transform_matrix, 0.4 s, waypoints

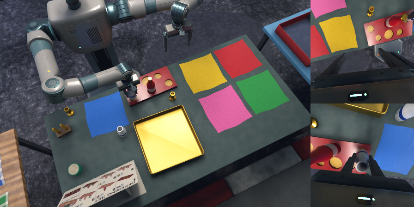R 438 151 93, 0 -1 -100, 12 -99 1, 49. L 312 485 266, 0 0 -100, 0 -100 0, 128. Base. Camera 1056 170 1274, -39 8 -92, 30 95 -4
right matrix: 0.993 0.116 0.003 0.438 0.116 -0.993 -0.007 0.151 0.002 0.007 -1.000 0.093; gripper: 0.049
left matrix: 1.000 0.000 -0.002 0.312 0.000 -1.000 -0.001 0.485 -0.002 0.001 -1.000 0.266; gripper: 0.128
base: 0.000 0.000 0.000

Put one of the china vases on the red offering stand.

right matrix: 0.993 0.117 0.004 0.436 0.117 -0.993 0.000 0.156 0.004 0.001 -1.000 0.072; gripper: 0.045
left matrix: 1.000 0.000 -0.001 0.312 0.000 -1.000 -0.001 0.484 -0.001 0.001 -1.000 0.266
